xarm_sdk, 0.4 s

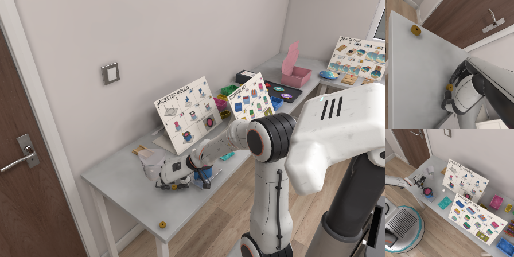R 533 -140 1, 24 -25 -94, 73 68 0, 13, tips 25 42 154, 25 91 156, 9 61 106, -14 57 94, -30 56 84. Base. Camera -31 475 879, 50 -66 -56, -80 -61 1
arm.set_servo_cartesian([533.2, -139.8, 1.0, 179.7, 20.2, 133.1])
arm.set_gripper_position(80)
arm.move_thumb(24.6, 42.1, 154.5)
arm.move_index(24.5, 91.0, 156.2)
arm.move_middle(8.8, 61.5, 105.8)
arm.move_ring(-13.9, 57.2, 93.5)
arm.move_little(-29.9, 55.7, 84.4)
base.move(0.0, 0.0, 0.0)

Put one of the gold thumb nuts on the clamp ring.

arm.set_servo_cartesian([533.1, -140.1, 0.6, 179.8, 20.2, 133.2])
arm.set_gripper_position(37)
arm.move_thumb(24.7, 46.2, 154.5)
arm.move_index(25.6, 84.9, 156.2)
arm.move_middle(8.8, 61.6, 106.3)
arm.move_ring(-14.0, 57.2, 93.6)
arm.move_little(-29.5, 55.7, 84.3)
